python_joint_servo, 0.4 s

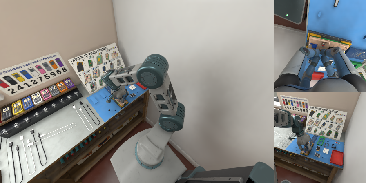R joints 75 -107 21 107 26 51 33, 463 -59 44, 11 -25 -96, 92 -33 20, 10, tips 0 -14 158, 14 0 157, 0 14 157, -14 0 157. Torso joints 480. Base. Camera 4 119 667, 54 -37 -76, -57 -82 0
arm.servo_j([1.315, -1.870, 0.373, 1.872, 0.446, 0.883, 0.571])
arm.gripper.move(0.010)
arm.move_thumb(0.000, -0.014, 0.158)
arm.move_index(0.014, 0.000, 0.157)
arm.move_middle(0.000, 0.014, 0.157)
arm.move_ring(-0.014, 0.000, 0.157)
torso.move(0.480)
base.move(0.000, 0.000, 0.000)

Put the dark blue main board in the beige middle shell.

arm.servo_j([1.308, -1.867, 0.355, 1.868, 0.459, 0.904, 0.558])
arm.move_thumb(0.000, -0.014, 0.157)
arm.move_ring(-0.015, 0.000, 0.157)
